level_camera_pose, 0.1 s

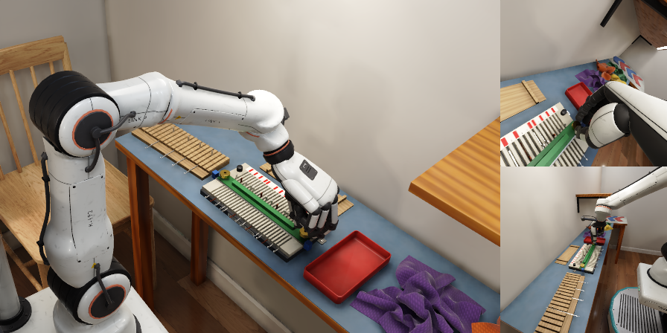R 198 866 892, 0 100 1, 91 0 -41, 12, tips 21 51 176, 33 82 178, 9 88 181, -14 57 94, -30 55 85. Base. Camera 936, 5 62 78, 100 -8 0
R549716473500600501591500459012t500500500i500500500m500500500r500500500l500500500 B500500500

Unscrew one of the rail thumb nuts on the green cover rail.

R550717473500600500566500425009t499500500m500494497
